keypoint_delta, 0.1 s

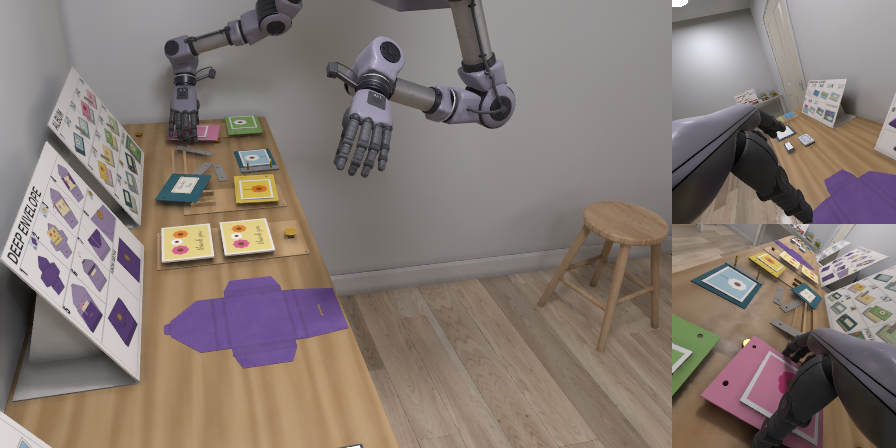R -413 730 1789, 4 100 5, 7 5 -100, 96, tips 16 -17 122, 26 102 123, 5 103 124, -16 101 121, -42 111 97. L 25 452 987, -33 87 -36, -11 34 93, 96, tips 15 12 123, 26 -105 124, 5 -106 125, -16 -106 122, -40 -102 103. Base. Camera 752, 1 50 86, 100 -3 0

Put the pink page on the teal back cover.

R502500501504499502492501501t499502501i500499501m500499500r500499500l501500500 B500500500
